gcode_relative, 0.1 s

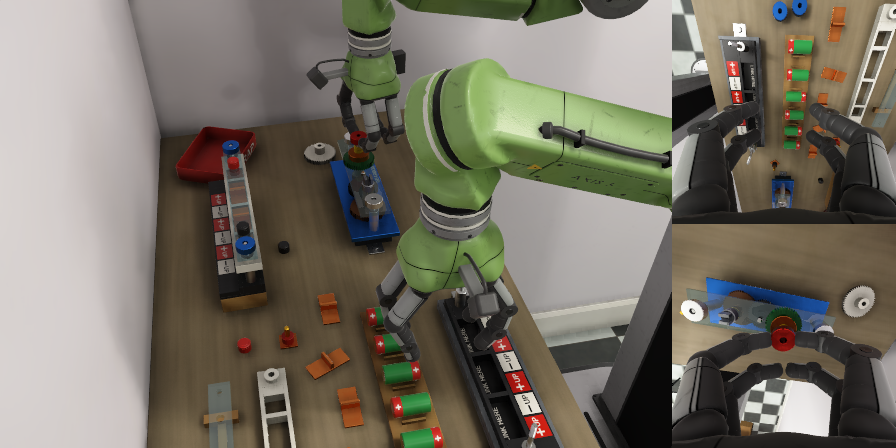R 407 -246 108, 0 0 -100, 21 -98 0, 18, tips 18 -17 131, 18 17 131, -18 9 128, -18 -9 128. L 421 166 150, -1 0 -100, 100 1 -1, 56, tips 18 36 147, 18 -36 147, -18 -36 147, -18 36 147. Base. Camera 587 585 683, -11 -74 -66, -98 17 -3

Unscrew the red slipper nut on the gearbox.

T1 G91 G1 X0.0 Y0.0 Z0.0 A0.0 B0.0 C-0.2 S3.1
T1 M100 (thumb) 0.0 -2.9 1.4
T1 M100 (index) 0.5 5.3 2.4
T1 M100 (middle) 0.0 1.7 1.4
T1 M100 (ring) 0.0 -2.1 1.4
T2 G91 G1 X0.0 Y0.0 Z0.0 A0.0 B0.0 C0.0 S56.3
